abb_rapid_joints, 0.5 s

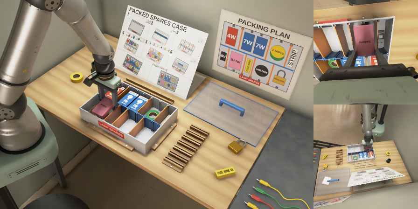R joints 21 24 28 134 -24 27 6, 396 30 90, 0 0 -100, -36 93 0, 55. Torso joints 534. Base. Camera -4 -884 1016, 41 59 -70, 83 -56 1
MoveAbsJ [20.7,23.7,28.3,134.0,-24.2,27.0,6.1], vmax, fine, tool0;
g_MoveTo 55.3;
Set_torso [533.9];
Set_base [0.0,0.0,0.0];

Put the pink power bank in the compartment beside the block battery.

MoveAbsJ [15.8,28.2,22.9,134.3,-29.0,22.0,10.6], vmax, fine, tool0;
g_MoveTo 45.3;
